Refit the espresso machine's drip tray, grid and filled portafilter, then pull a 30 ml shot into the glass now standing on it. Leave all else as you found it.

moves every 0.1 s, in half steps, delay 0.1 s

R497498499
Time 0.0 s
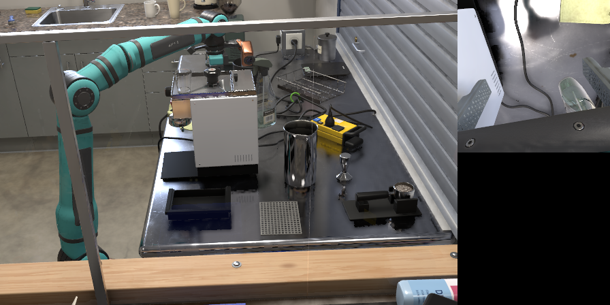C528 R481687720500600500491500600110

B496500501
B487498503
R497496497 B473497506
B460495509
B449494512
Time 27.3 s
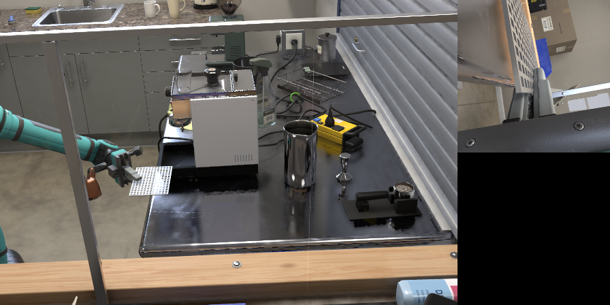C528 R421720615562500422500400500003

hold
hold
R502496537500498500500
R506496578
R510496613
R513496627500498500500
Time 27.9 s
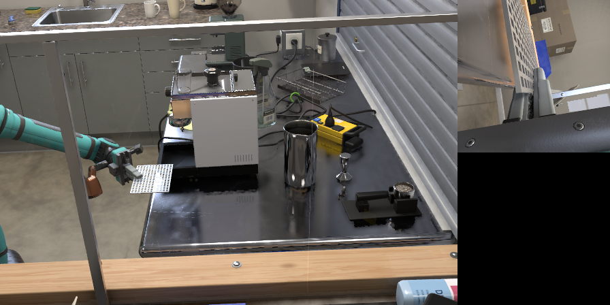C528 R422720621563501422501400500003

R513496629
R511496629499496503500
R509498628
R507498629499496503500
R507504629
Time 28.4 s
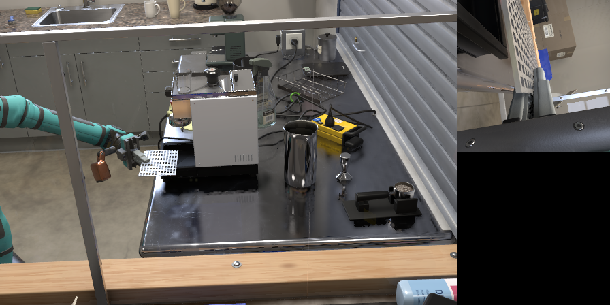C528 R424720647564501423502400500003

R504508621
R501510589
hold
hold
hold
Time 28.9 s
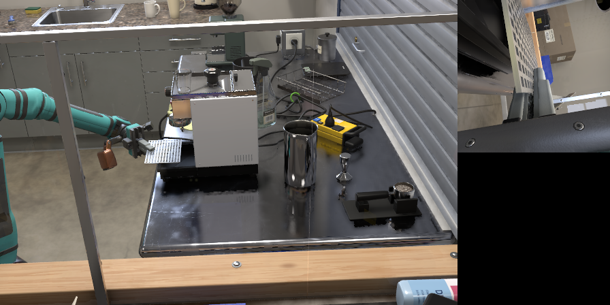C528 R425721666565501424502400500003

hold
R504506501501500502500
R509516501
R509520501
R506520500
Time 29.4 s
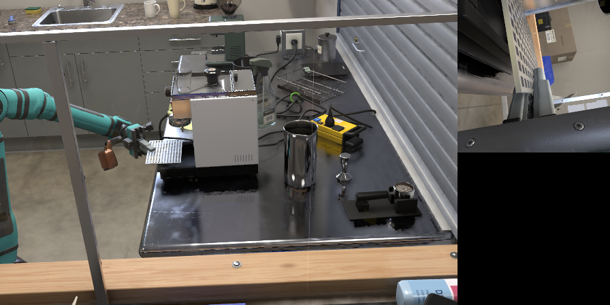C528 R426723666565502424503400500003

hold
R499504498500500500512
hold
hold
R499498498
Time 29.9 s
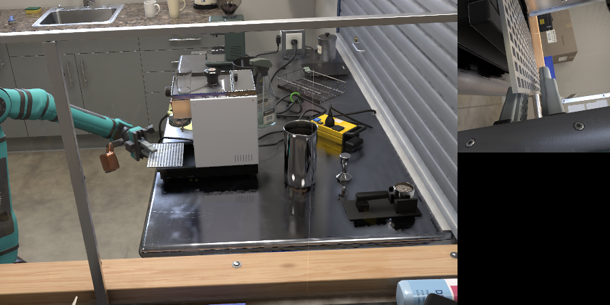C528 R427725666565502424503400500015

R496498501
R483498517
R467496533502498499512
R461498539503492501500
R461498535504482505500
R472500516506468511500
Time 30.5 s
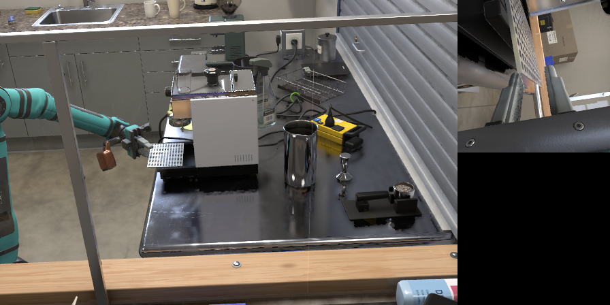C528 R422725672567503426504400499027

R482502498508456516500
R490506484511446519500
R493506479512442523500
R493508479512438523500
R493508479513438525500
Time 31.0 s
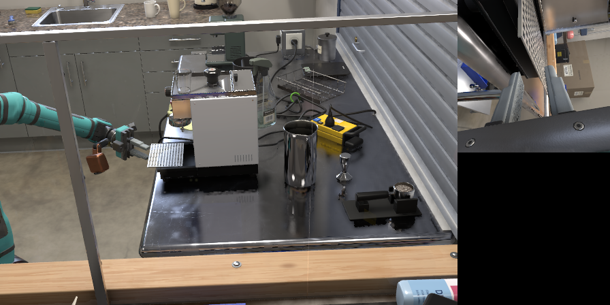C528 R420726670586517452517402497027

R491508480512436523500
R489506481513438525500
R485506480512436523500
R487506481512440523500
R502502487510456516500
